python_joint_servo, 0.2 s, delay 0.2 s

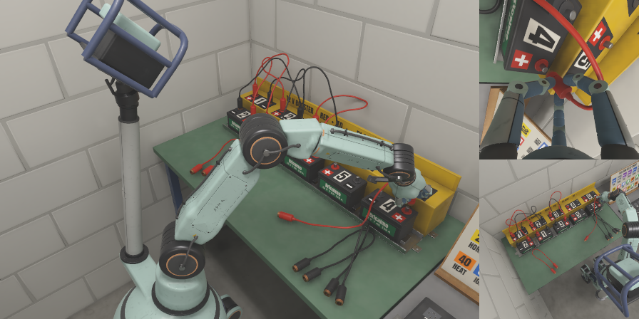R joints 32 21 82 39 42 -53, 601 -261 171, 59 4 -81, 81 -1 59, 19, tips 0 -15 145, 16 7 146, -17 10 146. Torso joints 126. Base. Camera -265 -626 949, 45 65 -61, 80 -60 -5
arm.servo_j([0.554, 0.362, 1.428, 0.677, 0.736, -0.927])
arm.gripper.move(0.019)
arm.move_thumb(0.000, -0.015, 0.145)
arm.move_index(0.016, 0.007, 0.146)
arm.move_middle(-0.017, 0.010, 0.146)
torso.move(0.126)
base.move(0.000, 0.000, 0.000)

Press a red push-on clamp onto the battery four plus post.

arm.servo_j([0.576, 0.381, 1.430, 0.731, 0.775, -0.950])
arm.gripper.move(0.004)
arm.move_thumb(0.000, 0.003, 0.135)
arm.move_index(-0.011, -0.006, 0.128)
arm.move_middle(0.009, -0.005, 0.129)
